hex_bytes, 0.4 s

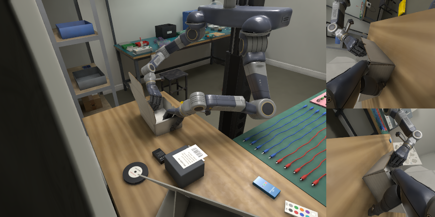R -101 610 975, -27 91 -31, 60 -9 -79, 50, tips 17 -6 125, 21 59 127, 4 57 125, -13 58 122, -27 61 109. L -7 614 773, -48 85 -20, 32 -4 -95, 2, tips 18 -42 123, 24 -60 125, 4 -58 125, -13 -56 122, -26 -55 109. Base. Camera 637, -4 54 84, 100 7 0

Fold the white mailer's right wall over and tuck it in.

800800800800800800FFF82F9AD7FC80080080080482A806800800800800800800800800800800800800FFD80F7FF8007F78117F3800800800800800800800800800800800800
